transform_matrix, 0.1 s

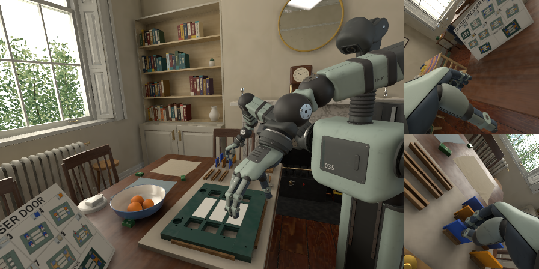R 102 -692 71, 0 0 -100, 64 -77 0, 0, tips 12 35 104, 20 45 105, 5 46 105, -8 34 52. L 554 70 303, 0 0 -100, -100 0 0, 81, tips 13 10 103, 18 -89 104, 3 -89 105, -11 -90 102. Base. Camera 802 386 539, -42 -88 -23, -90 44 -6
right matrix: 0.767 0.641 -0.001 0.102 0.641 -0.767 -0.004 -0.692 -0.003 0.003 -1.000 0.071; gripper: 0.000; thumb: 0.012 0.035 0.104; index: 0.020 0.045 0.105; middle: 0.005 0.046 0.105; ring: -0.008 0.034 0.052
left matrix: 0.000 -1.000 -0.003 0.554 -1.000 0.000 0.001 0.070 -0.001 0.003 -1.000 0.303; gripper: 0.081; thumb: 0.013 0.010 0.103; index: 0.018 -0.089 0.104; middle: 0.003 -0.089 0.105; ring: -0.011 -0.090 0.102
base: 0.000 0.000 0.000

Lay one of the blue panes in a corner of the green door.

right matrix: 0.767 0.641 -0.001 0.101 0.641 -0.767 -0.004 -0.691 -0.003 0.002 -1.000 0.071; thumb: 0.020 0.075 0.074; index: 0.014 0.021 0.092; middle: 0.003 0.024 0.091; ring: -0.008 0.034 0.051
left matrix: 0.001 -1.000 -0.002 0.553 -1.000 -0.001 0.000 0.071 0.000 0.002 -1.000 0.303
